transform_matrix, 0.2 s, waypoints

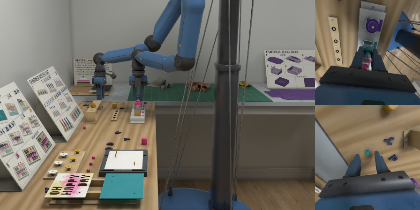R 564 -262 46, 0 0 -100, 17 99 0, 40. L 334 -45 89, 0 0 -100, -100 3 0, 26. Base. Camera 250 1958 536, -1 -97 -23, -100 1 1
right matrix: -0.986 0.166 0.003 0.564 0.166 0.986 0.000 -0.262 -0.003 0.001 -1.000 0.046; gripper: 0.040
left matrix: -0.031 -1.000 0.001 0.334 -1.000 0.031 0.001 -0.045 -0.001 -0.001 -1.000 0.089; gripper: 0.026
base: 0.000 0.000 0.000

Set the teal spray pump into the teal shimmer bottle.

right matrix: -0.986 0.166 0.003 0.564 0.166 0.986 0.001 -0.262 -0.003 0.001 -1.000 0.046
left matrix: -0.519 -0.855 0.001 0.334 -0.855 0.519 0.000 -0.045 -0.001 -0.001 -1.000 0.088; gripper: 0.020
